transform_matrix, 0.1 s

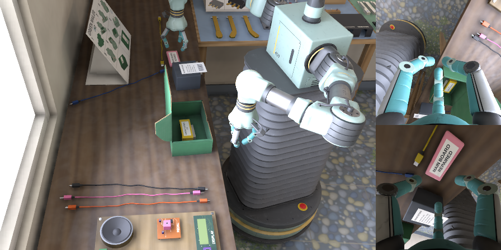R 408 -423 911, 0 1 -100, -99 12 0, 71, tips 0 -44 147, 37 22 146, -37 22 146. L 406 291 970, 0 0 -100, 76 64 0, 17, tips 0 17 147, 14 -8 147, -14 -8 146. Base. Camera 877 1083 1892, -25 -68 -69, -95 31 3
right matrix: -0.124 -0.992 -0.002 0.408 -0.992 0.124 0.009 -0.423 -0.009 0.003 -1.000 0.911; gripper: 0.071; thumb: 0.000 -0.044 0.147; index: 0.037 0.022 0.146; middle: -0.037 0.022 0.146
left matrix: -0.645 0.764 0.003 0.406 0.764 0.645 -0.001 0.291 -0.003 0.001 -1.000 0.970; gripper: 0.017; thumb: 0.000 0.017 0.147; index: 0.014 -0.008 0.147; middle: -0.014 -0.008 0.146
base: 0.000 0.000 0.000

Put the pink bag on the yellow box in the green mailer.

right matrix: -0.115 -0.993 0.003 0.401 -0.993 0.115 0.004 -0.463 -0.005 -0.003 -1.000 0.909; thumb: 0.000 -0.044 0.146; middle: -0.037 0.021 0.147
left matrix: -0.645 0.764 0.002 0.406 0.764 0.645 0.000 0.291 -0.002 0.002 -1.000 0.970; thumb: 0.000 0.016 0.147; middle: -0.014 -0.008 0.147
